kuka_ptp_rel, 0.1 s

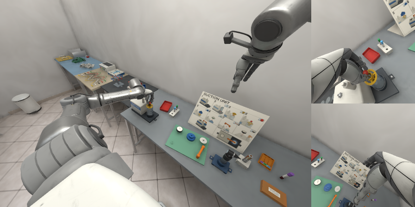R joints 103 34 -61 85 -110 96 -111, 618 56 530, 0 0 -100, 100 0 0, 104, tips 9 -10 133, 25 112 135, 7 113 135, -11 113 131. L joints 12 72 -21 104 54 -52 28, 602 538 176, 0 0 -100, -100 1 0, 11, tips 16 -37 135, 26 -66 136, 7 -63 136, -11 -46 60. Torso joints 883. Base. Camera 121 58 741, 58 49 -65, 65 -76 0

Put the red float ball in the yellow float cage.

L: PTP_REL {A1 -0.13, A2 -0.16, A3 -0.07, A4 -0.15, A5 -0.17, A6 0.20, A7 -0.07}
L: GRIP(0.0)
L: SET_thumb({thumb_x 0.0, thumb_y 0.9, thumb_z 0.7})
